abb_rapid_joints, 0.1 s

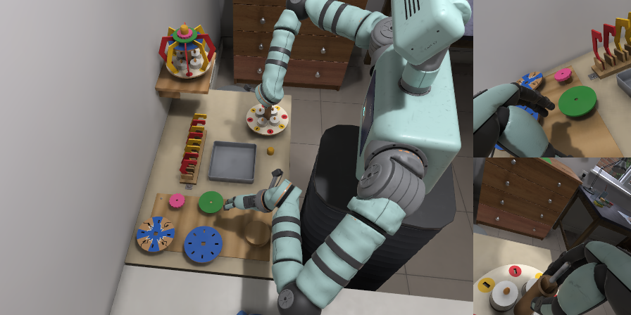R joints 83 49 -108 114 114 -117 -115, 367 -262 117, 23 -11 -97, -41 -91 1, 21, tips 13 21 105, 18 56 105, 3 54 105. L joints 30 56 -68 132 27 -93 142, 368 160 97, 19 -30 -93, -92 -38 -7, 72, tips 13 3 105, 18 -82 106, 4 -82 106. Torso joints 315. Base. Camera 243 674 1082, 15 -56 -81, -97 -25 0
T_ROB_R: MoveAbsJ [82.8,49.4,-107.9,114.5,113.6,-117.4,-115.1], vmax, fine, tool0;
T_ROB_R: g_MoveTo 21.0;
T_ROB_R: Set_thumb [13.0,21.4,104.6];
T_ROB_R: Set_index [18.2,56.0,104.8];
T_ROB_R: Set_middle [3.0,53.8,105.4];
T_ROB_L: MoveAbsJ [30.4,56.0,-67.7,132.2,26.6,-93.4,142.4], vmax, fine, tool0;
T_ROB_L: g_MoveTo 71.8;
T_ROB_L: Set_thumb [13.2,2.6,104.6];
T_ROB_L: Set_index [18.1,-81.9,105.7];
T_ROB_L: Set_middle [3.6,-81.7,105.5];
Set_torso [314.7];
Set_base [0.0,0.0,0.0];

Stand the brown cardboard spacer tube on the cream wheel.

T_ROB_R: MoveAbsJ [82.8,49.5,-107.9,114.5,113.7,-117.4,-115.2], vmax, fine, tool0;
T_ROB_R: g_MoveTo 24.4;
T_ROB_R: Set_thumb [13.1,19.4,104.6];
T_ROB_R: Set_index [18.1,58.0,104.8];
T_ROB_R: Set_middle [3.0,55.7,105.4];
T_ROB_L: MoveAbsJ [33.3,68.6,-68.6,129.7,24.2,-71.8,135.6], vmax, fine, tool0;
T_ROB_L: g_MoveTo 72.0;
T_ROB_L: Set_index [18.1,-82.3,105.6];
T_ROB_L: Set_middle [3.5,-81.5,105.5];
Set_torso [315.6];
Set_base [-0.1,0.0,0.0];
